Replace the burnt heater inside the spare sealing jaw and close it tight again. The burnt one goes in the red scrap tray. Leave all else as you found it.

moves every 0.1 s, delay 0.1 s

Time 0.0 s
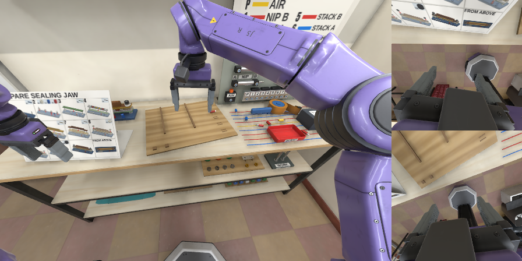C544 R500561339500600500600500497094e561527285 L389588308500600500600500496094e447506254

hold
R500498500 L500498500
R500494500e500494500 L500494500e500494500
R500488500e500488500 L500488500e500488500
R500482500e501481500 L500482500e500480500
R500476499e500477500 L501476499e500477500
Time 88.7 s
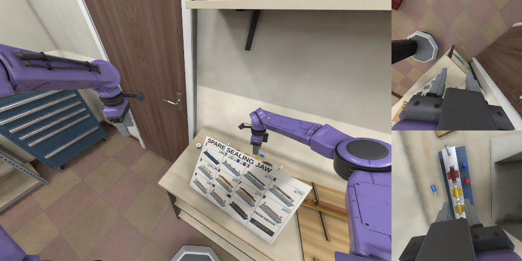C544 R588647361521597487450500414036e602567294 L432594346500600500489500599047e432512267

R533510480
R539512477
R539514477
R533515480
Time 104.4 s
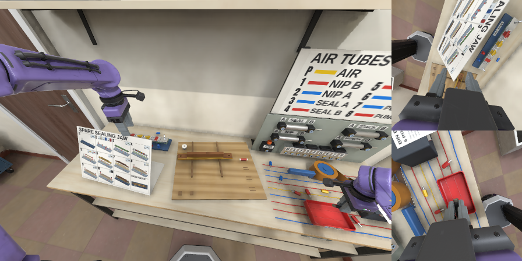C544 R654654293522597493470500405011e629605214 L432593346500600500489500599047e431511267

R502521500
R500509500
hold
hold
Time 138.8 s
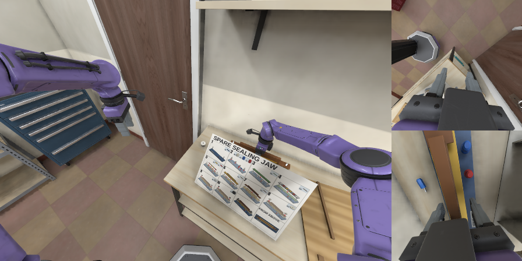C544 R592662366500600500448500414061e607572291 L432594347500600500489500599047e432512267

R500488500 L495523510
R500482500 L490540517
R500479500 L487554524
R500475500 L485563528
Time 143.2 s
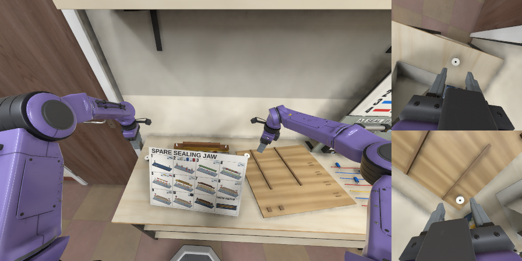C544 R592642366500600500448500414061e609562288 L422640366500600500489500599047e427539296

R493505503500492500496 L502508500
R487511506500483500488 L506517500
R478518510500472500500 L510530501500501500500
R475523512500467500496 L511538502
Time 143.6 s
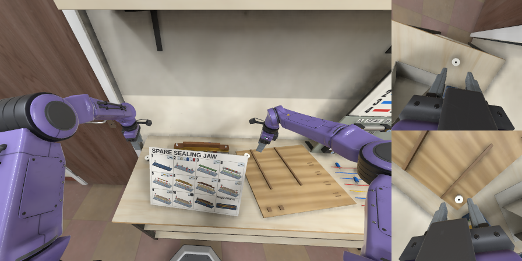C544 R589645367500600500460500409049e606564290 L423643367500600500489500599047e428541298

R476530510500470500500 L509543501
R483535507501478500500 L506541500500501500500
R491533503501488500500 L503534499
R497526501 L501525500
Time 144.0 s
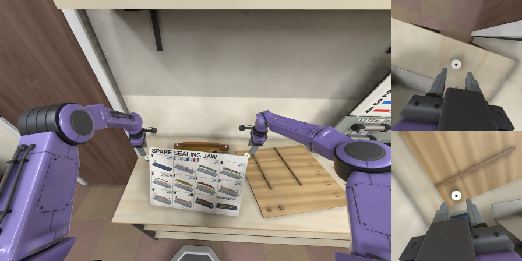C544 R582655370500600500493500400045e601571295 L426658367500600499490501600047e430550303

R499515500 L500514499
L500506500
hold
hold
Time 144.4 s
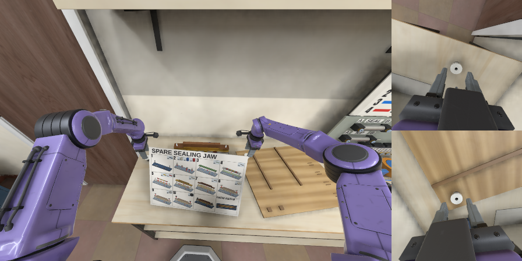C544 R581661371500600500495500400045e600573295 L426663367500600500490500600047e430553304

hold
R501509500 L500509499
R502519500 L500518499
R501525500 L500524499
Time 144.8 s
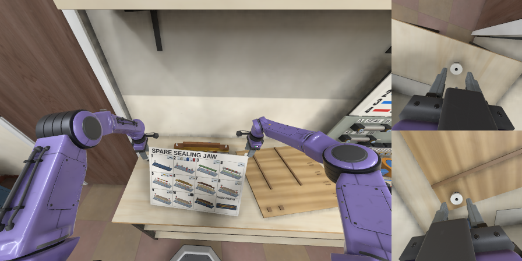C544 R581665371500600500495500400045e599575296 L426667367500600500491500600047e430555305

R501523501 L500522500
R500515501 L500514500
hold
hold
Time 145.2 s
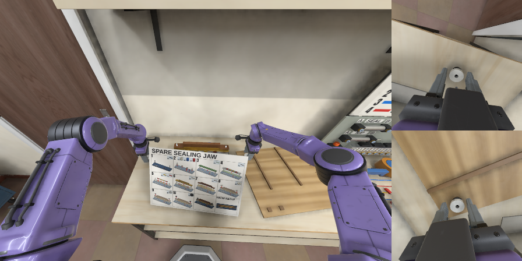C544 R582670371500600500495500400045e598579296 L426672366500600500490500600047e431559306

hold
R500500499500500500478 L500500500500500500478
hold
hold
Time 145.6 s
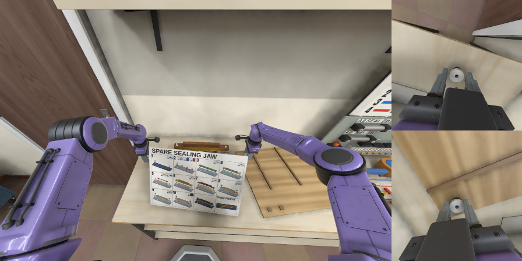C544 R581670371500600500495500400033e598579297 L426672366500600500490500600033e431559306

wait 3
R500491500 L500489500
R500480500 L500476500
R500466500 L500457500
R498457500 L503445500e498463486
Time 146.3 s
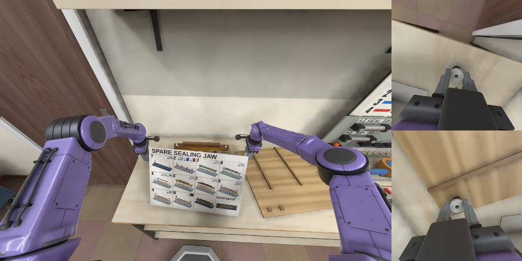C544 R582666370500600500495500400032e600575295 L426667366500600500490500600033e431554304

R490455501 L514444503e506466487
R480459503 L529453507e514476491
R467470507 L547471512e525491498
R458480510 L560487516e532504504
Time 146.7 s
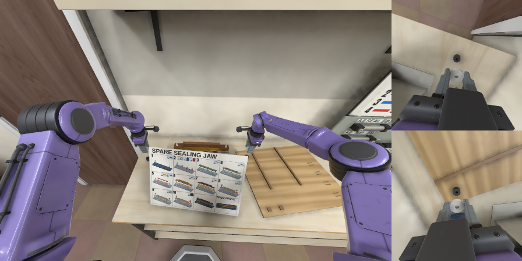C544 R577650372500600501495501400034e599567296 L433648369500600500490500600033e435544301

R450490511 L567498518e536515508
R446496511 L568501518e537520508
R447500510 L566500517501500500500e535523507
R452501509 L562501515
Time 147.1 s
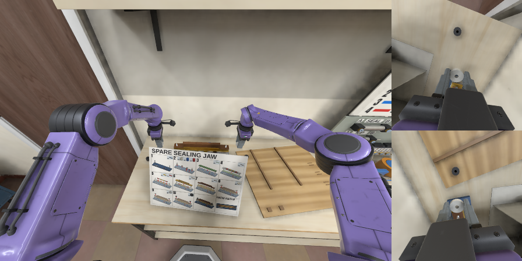C544 R559647375500600500495500400032e586568300 L456647375500600499490501600033e448550303

R466506506 L547505511
R480509504 L529510507
R492508501 L512509503
R497504500
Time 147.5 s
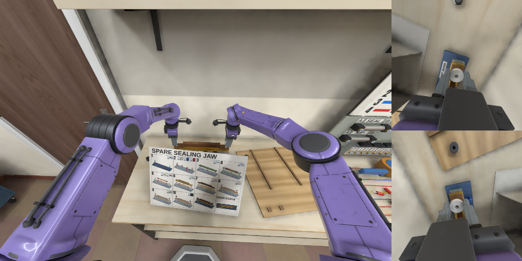C544 R548649377500600500495500400032e579571303 L472649379500600500490500600033e455558305

hold
hold
hold
hold
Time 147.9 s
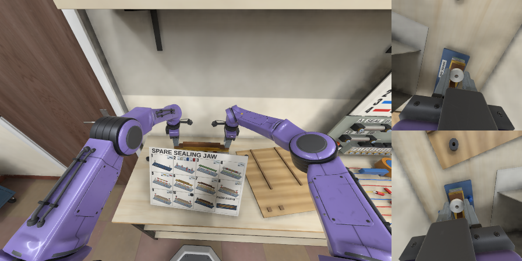C544 R547649377500600500495500400032e579571303 L472649379500600500490500600033e455558305

hold
hold
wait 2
R495500500 L499500500
R491500501
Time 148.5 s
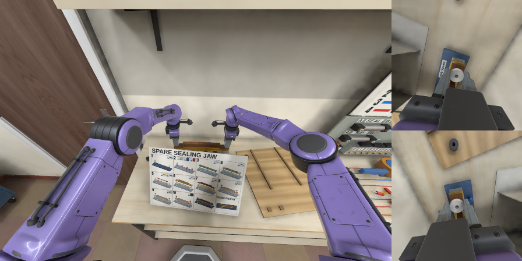C544 R547649377500600500495500400032e579571303 L472649379500600500490500600033e455558305

R487500501
R488500501
R491501500
R494501500
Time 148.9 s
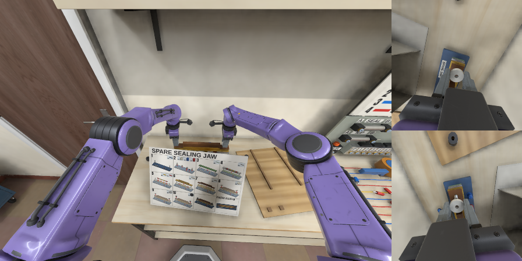C544 R543650377500600500495500400032e576571303 L472650379500600500490500600033e455558305

R497500500
hold
R498499500
hold
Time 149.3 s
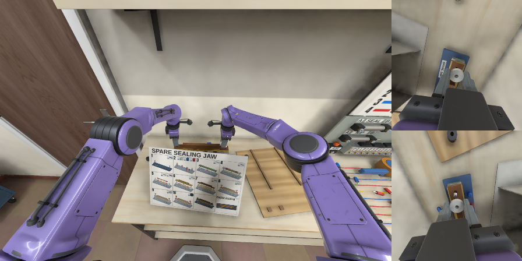C544 R542650377500600500495500400032e575572303 L472650379500600500490500600033e455558305

hold
R501500500
R506500500
R511500499
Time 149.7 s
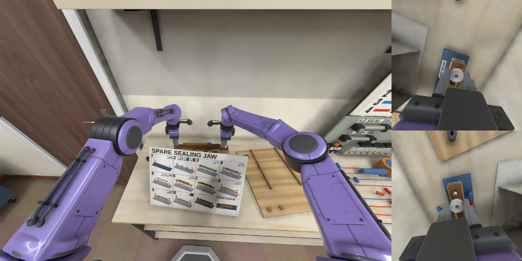C544 R542650377500600500495500400032e575572303 L472650379500600500490500600033e455558305

R514499499
R515499498
R510499499
hold
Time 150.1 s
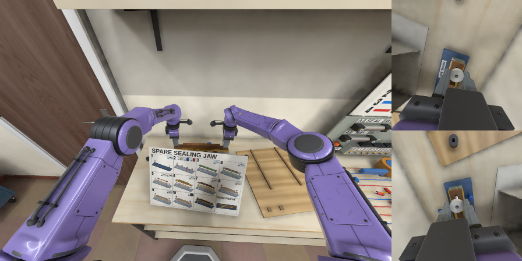C544 R547650377500600500495500400032e579571303 L472650379500600500490500600033e455558305

hold
hold
hold
hold
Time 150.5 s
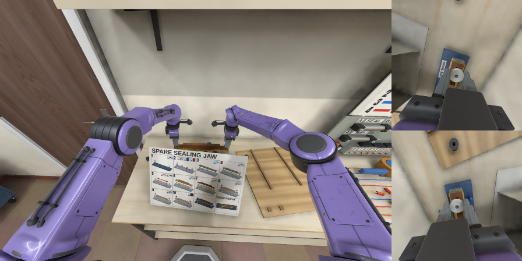C544 R547650377500600500495500400032e579571303 L472650379500600500490500600033e455558305

R501501500 L501500500
R501503500 L502502501
R500505500 L502505501
R500506500 L501507500
R500507500 L500507500
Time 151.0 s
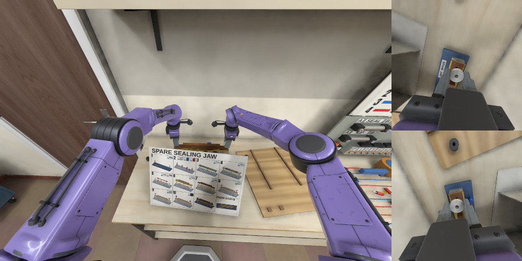C544 R547651377500600500495500400032e579572303 L472651379500600500490500600033e455560306

R500507500 L500506500
R500506500 L500506500
R500506500 L500506500
R500506500 L500506500
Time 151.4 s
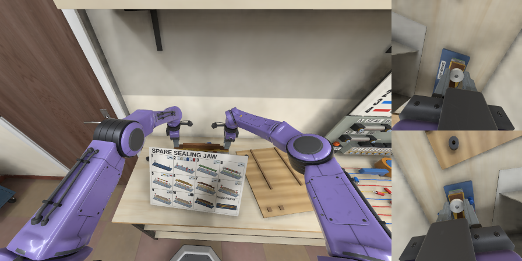C544 R547653377500600500495500400032e579573303 L472653379500600500490500600033e455561306

R500507500 L500507500
R500507500 L500506500
R500507499 L500506500
R500506499 L500506500
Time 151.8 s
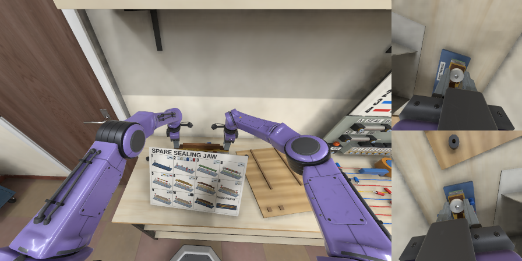C544 R547656377500600500495500400032e578575303 L472655379500600500490500600033e455563306

R500506500 L500507499
R500500500 L500500500
L500500500499500500490
hold
